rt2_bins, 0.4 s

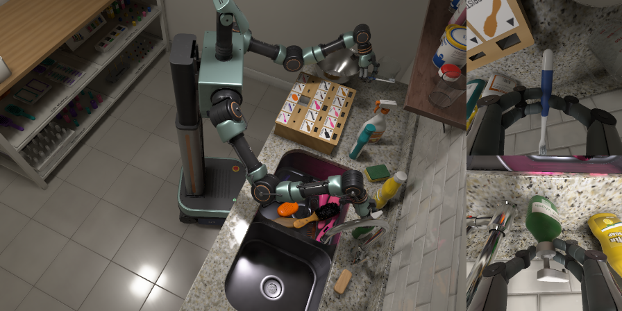R 641 -554 1041, 54 -19 -82, 33 94 0, 22, tips 0 -19 145, 12 21 146, -12 20 146. L 757 141 1102, 45 -27 -85, 70 69 15, 7, tips 0 14 129, 12 -10 130, -12 -9 130. Base. Camera 94 -1052 2193, 1 55 -84, 100 3 4

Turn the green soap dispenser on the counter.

0 128 128 126 128 128 128 239 128 121 132 128 133 130 128 133 130 128 128 128 128 128 128 255 128 128 128 128 128 128 128 128 128 128 128 128
